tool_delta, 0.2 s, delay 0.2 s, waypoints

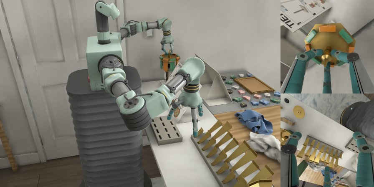R 186 596 828, 0 100 0, -16 0 99, 142, tips 0 -82 147, 71 41 147, -71 41 147. L 220 667 1862, 16 99 0, -98 16 8, 27, tips 0 20 146, 19 -10 146, -20 -11 146. Base. Camera 969, -1 49 87, 100 3 0

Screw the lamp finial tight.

R499500500500500500500i500500500 L499499500500500500507t500504500i503498500m498499500 B500500501
